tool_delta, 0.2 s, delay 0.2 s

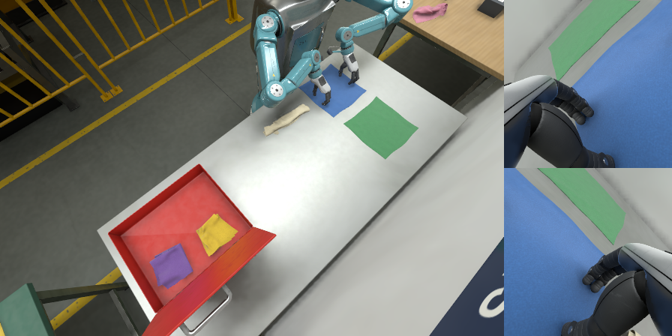R 318 1024 826, -1 100 0, 64 1 -77, 55, tips 15 12 124, 21 82 125, 4 82 125. L 472 1024 954, 0 100 0, -64 0 77, 56, tips 15 -11 125, 21 -82 125, 4 -82 125. Base. Camera 1039, -4 92 39, 100 4 0

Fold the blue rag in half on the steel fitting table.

R500500503500500500491t500506500i500495500m500495500 L500500502500500500491t500494499i500505500m500505500 B500500500
